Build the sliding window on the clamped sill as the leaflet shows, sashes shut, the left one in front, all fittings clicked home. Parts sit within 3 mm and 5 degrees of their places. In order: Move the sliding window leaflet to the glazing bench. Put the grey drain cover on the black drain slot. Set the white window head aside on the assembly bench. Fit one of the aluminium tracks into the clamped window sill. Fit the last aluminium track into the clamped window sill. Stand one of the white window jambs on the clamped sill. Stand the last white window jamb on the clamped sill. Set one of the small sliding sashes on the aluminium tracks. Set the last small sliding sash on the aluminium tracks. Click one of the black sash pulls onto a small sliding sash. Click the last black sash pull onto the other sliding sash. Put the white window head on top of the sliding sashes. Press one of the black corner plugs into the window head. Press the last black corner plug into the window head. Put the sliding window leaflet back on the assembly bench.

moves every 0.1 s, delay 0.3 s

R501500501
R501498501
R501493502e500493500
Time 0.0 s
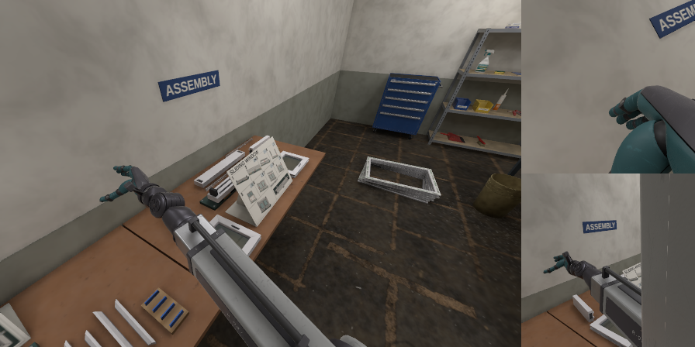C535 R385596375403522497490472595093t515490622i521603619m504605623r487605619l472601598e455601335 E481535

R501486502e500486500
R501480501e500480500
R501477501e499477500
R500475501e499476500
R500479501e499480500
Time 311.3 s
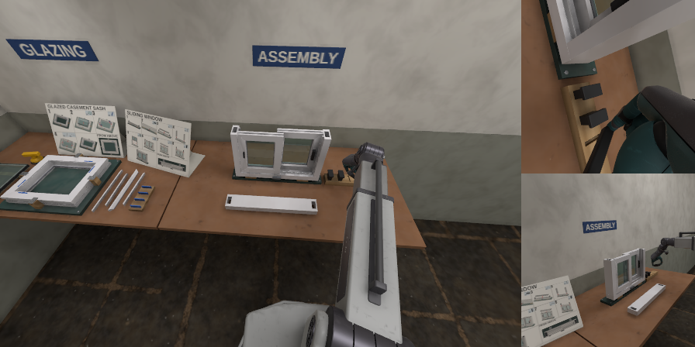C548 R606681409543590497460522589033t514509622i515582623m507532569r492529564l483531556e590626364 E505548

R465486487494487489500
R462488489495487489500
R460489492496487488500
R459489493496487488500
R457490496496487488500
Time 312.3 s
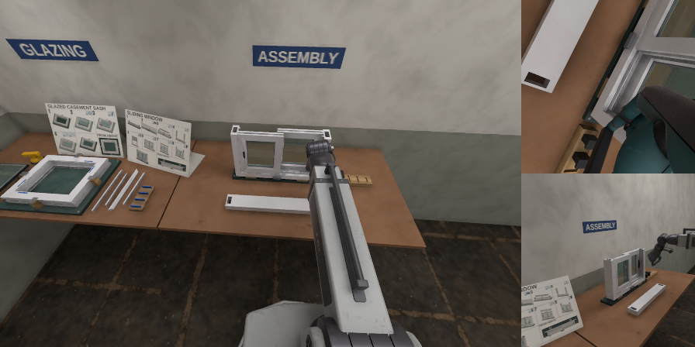C548 R567666397577562516441559555033t514509622i515582623m507532569r492529564l483531556e546617352 E505548

R465499507499485490500
R467500509500485490500
R469501510500485490500
R471502509500485491500
R471502509500484491500
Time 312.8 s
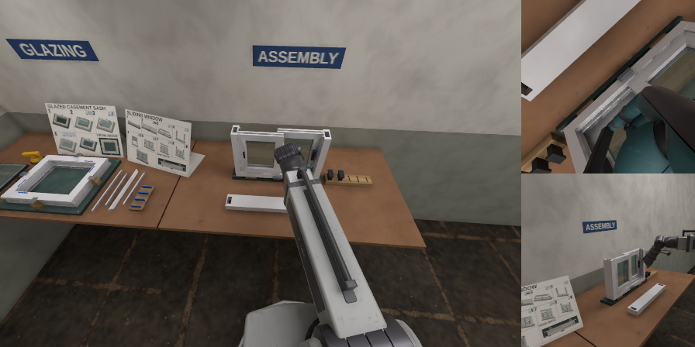C548 R545663400581545538442572538033t514509622i515582623m507532569r492529564l483531556e525618350 E505548

R472503510500484490500
R473504510500485490500
R473503510500485490500
R474504509500484490500
R473505509500484491500
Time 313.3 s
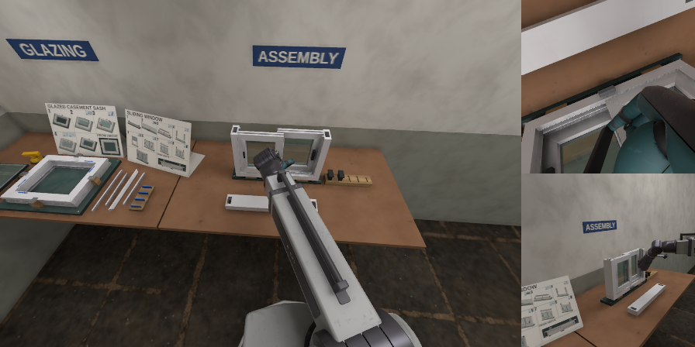C548 R528663406573530561448583521033t514509622i515582623m507532569r492529564l483531556e512623349 E505548

R474505509500485491500
R474505509500485490500
R473506508500484490500
R473506508500485490500
R473506508501485490500t503525496
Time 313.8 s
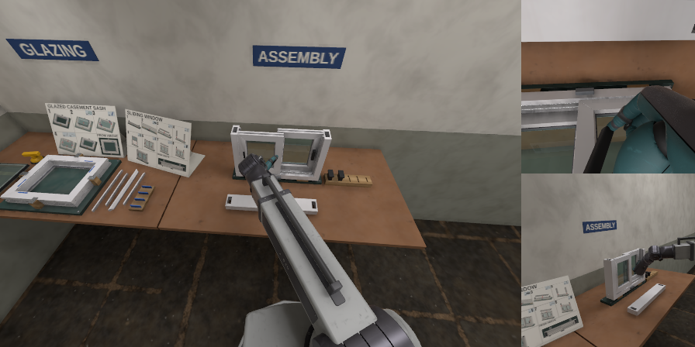C548 R512665412557517580461592508033t514509622i515582623m507532569r492529564l483531556e501628349 E505548

R474507508501485490500
R473508507501485489500
R473508507501485489500
R475508507500486491500
R478508508500487492500
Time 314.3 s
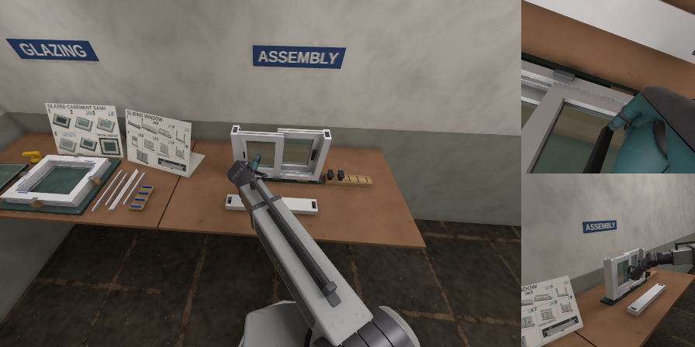C548 R495668417534507594480598500033t515509622i515582623m507532569r492529564l483531556e492634349 E505548

R484506509501490493500
R490504508501493495500
R495502505t500525495
hold
hold
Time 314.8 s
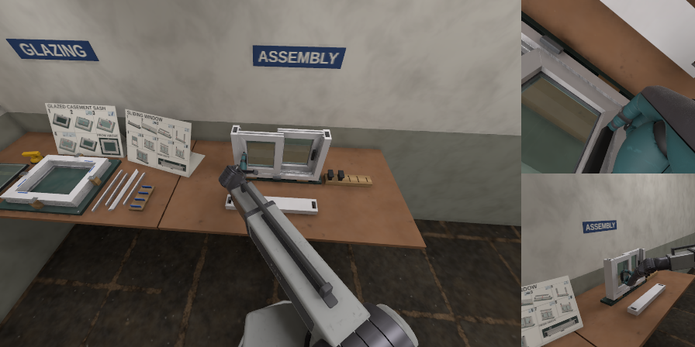C548 R481672421511501599498600499033t516509622i515582623m507532569r492529564l483531556e485639351 E505548

hold
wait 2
R502500501
R503500501
hold
hold
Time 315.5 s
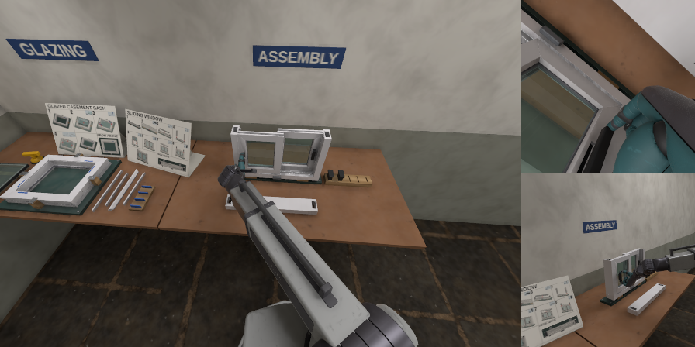C548 R479673422508501600499600499033t515509622i515582623m507532569r492529564l483531556e485640352 E505548

hold
R501501503503500500500
R500501506506500500500
R500501507507500499500
R500501507507500499500
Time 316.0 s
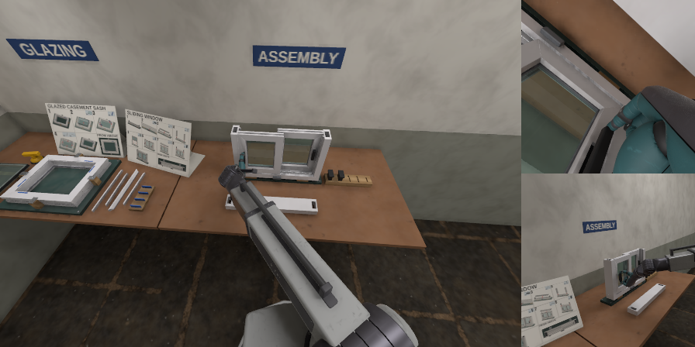C548 R480673422508500600499600500033t515509622i515582623m507532569r492529564l483531556e485640352 E505548

R501502506505500500500
R501501505503500500500
R501501505
R501501504
R502502503
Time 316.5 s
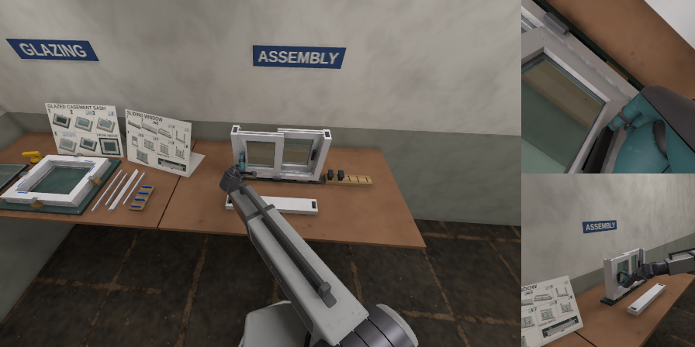C548 R480673426508489599500599511033t515509622i515582623m507532569r492529564l483531556e484645352 E505548

R502503502
R501502502497500501500
R501500502495500501500
R502499503493500501500
R501499503492500501500
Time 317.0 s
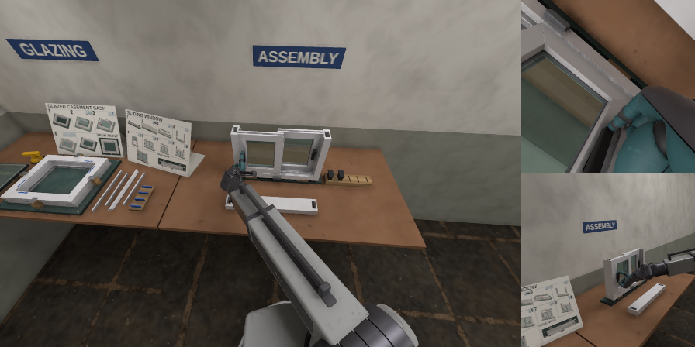C548 R480674427508488599500599512034t515508623i515581623m507532569r492529564l483531556e484647354 E505548

R501499503494500500500
R501499503496500500500
hold
hold
R501500501
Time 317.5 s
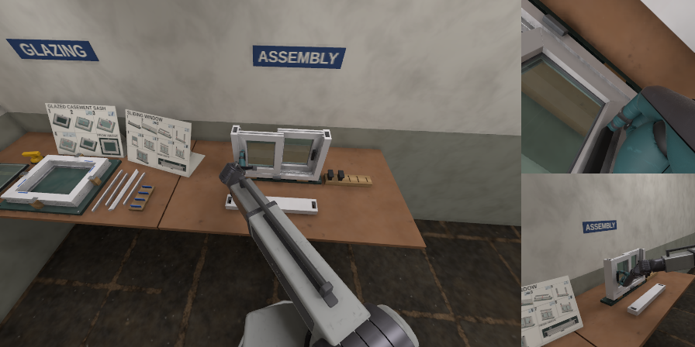C548 R480673428508499600500600501033t515508623i515581623m507532569r492529564l483531556e484642357 E505548

hold
Rt501519497i502481499
Rt500507499i500494500
Rt500499500i500501500r500501500
Rr500501500
Rt500499500r500499500
Rt500499500i501500500r500499500
Rt500497500i500502500
Rt500494499i500508499m500501505r500500503l500500503
Rt500493499i500511498m500501510r499500503l500500505
Rt500492499i500512497m500501511r499502509l499501510
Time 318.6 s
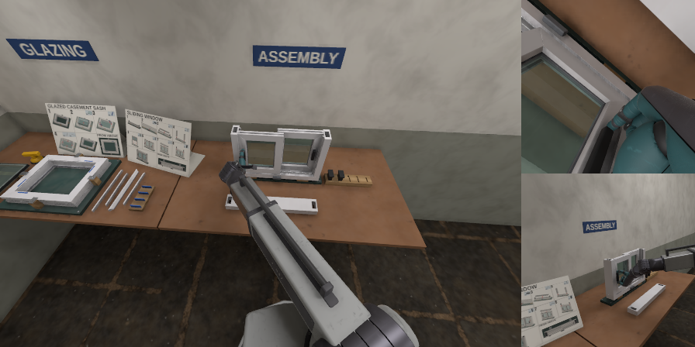C548 R480673428508500600499600500037t515506623i515584623m507532569r493529565l483531557e484641357 E505548

Rt500491500i500511497m499502511l500500506
Rt500492500i500509497m499503508r500501505
Ri501505498r500501503l500501502
Rr500501503l500502504
Rr499501503l500501505
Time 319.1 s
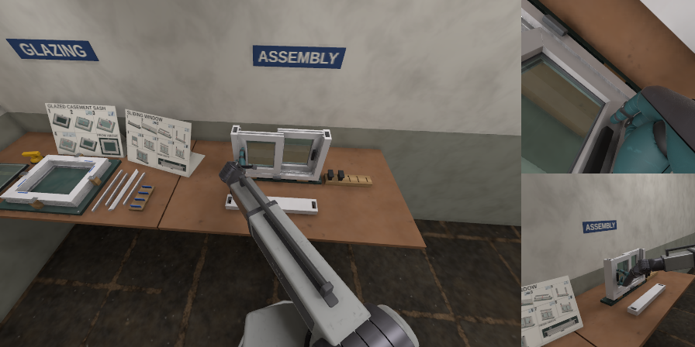C548 R480673428508500600499600500055t515496622i515598620m507534581r492530573l482531565e484641357 E505548

Ri500501500
Rm500500501
hold
hold
R501498494501500500500
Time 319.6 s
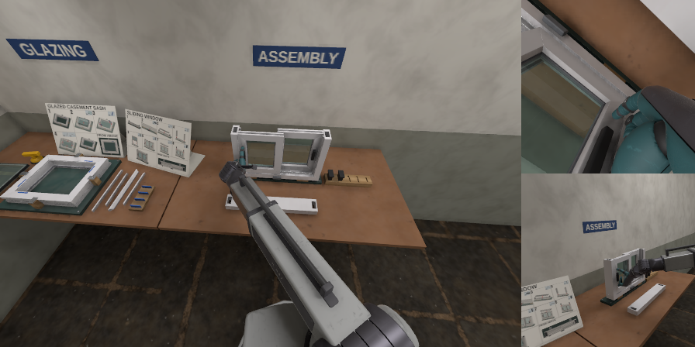C548 R480673428508500600499600500064t515491622i516603618m506536586r491531578l482532569e484641357 E505548

R500495489503500500500
R500491488503500500500
R501488490503500500500
R501486493503500500500
R501484496503500500500
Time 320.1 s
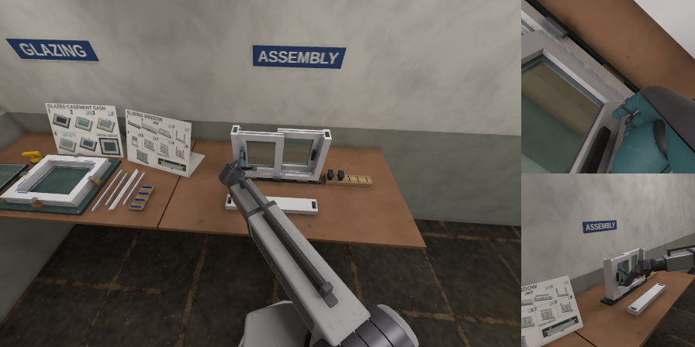C548 R479672425508498600500600502064t515491622i516604618m506536587r491531578l482532570e484641354 E505548

R501483499504500500500
R501483502504500500500
R501486505504500499500
R502489507504500499500
R502493508503500500500
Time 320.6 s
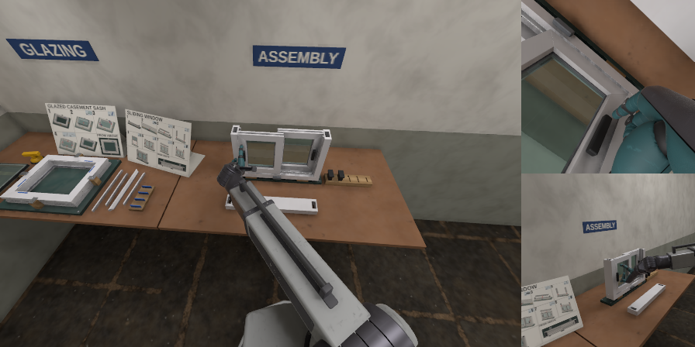C548 R479664422508492599500600508064t515491622i516604618m506536587r491531578l482532570e485636349 E505548

R502498509
R502500509
R502500509
R502500509
R502500511
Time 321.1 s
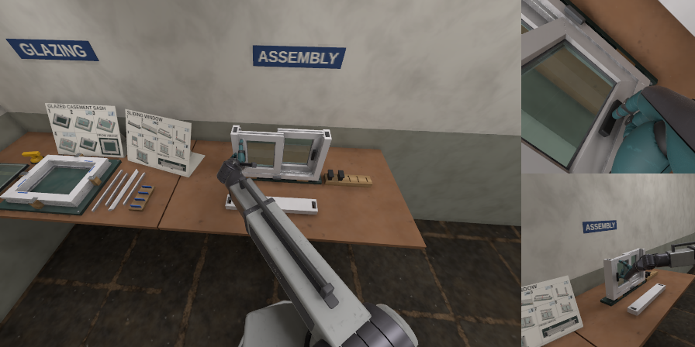C548 R480659425508487599500599513064t515491622i516604618m506536587r491531578l482532570e485634351 E505548

R502501511i500499500
R502501509
R502501503
R501500495
R500500488
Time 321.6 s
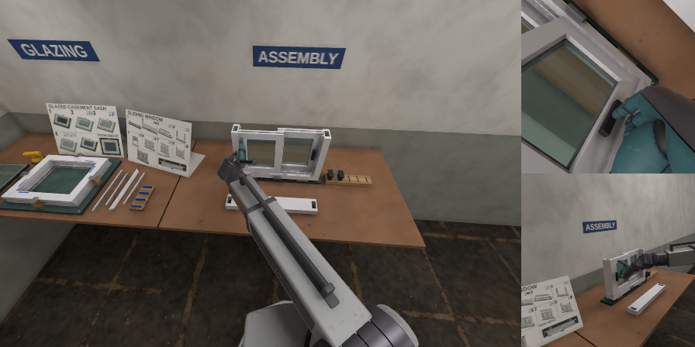C548 R480659428508489599500599511064t515491622i516603618m506536587r491531578l482532570e484634355 E505548

R500499483
R500499482
R500499486
R500500493
R501500498
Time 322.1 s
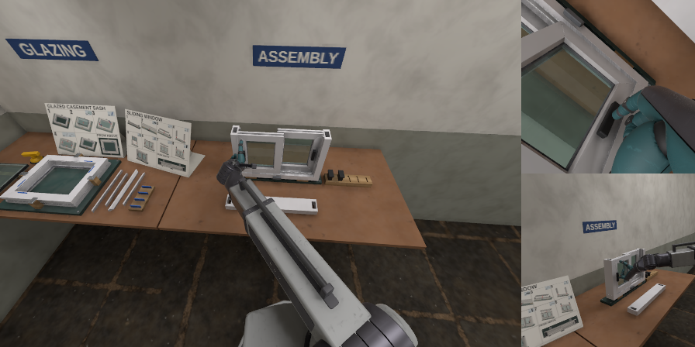C548 R479659422508487599500599513064t515491622i515603618m506536587r491531578l482532570e485634348 E505548

hold
R501500501
hold
Ri501501500m500502504
Ri504501501m499514520
Ri507500501m499534532
Ri506500501m500553530
